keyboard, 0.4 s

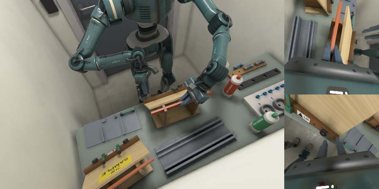R -45 720 458, 12 91 -39, -36 -32 -88, 28. L 121 649 331, -55 81 -19, -32 -1 95, 9. Base. Camera 842, -8 86 51, 100 10 0

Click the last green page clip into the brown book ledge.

R> a31 f9 s25 i7 q13 j7 L> x9
